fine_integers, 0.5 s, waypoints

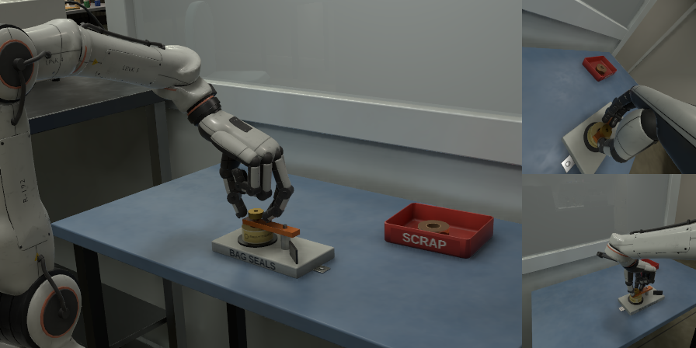R 519 -5 84, -2 0 -100, 44 -90 0, 34, tips 22 39 177, 34 94 178, 9 94 178, -14 57 93, -31 55 84. Base. Camera -378 -959 569, 66 69 -30, 71 -70 -5
51935,-509,8421,30604,7079,-261,3401,2156,3872,17655,3385,9395,17803,899,9412,17759,-1395,5696,9253,-3056,5534,8411,0,0,0

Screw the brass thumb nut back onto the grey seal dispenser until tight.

51810,-417,8455,25623,18128,-95,3404,2147,3915,17654,3409,9423,17785,900,9419,17756,-1400,5693,9377,-3038,5550,8454,-3,1,2
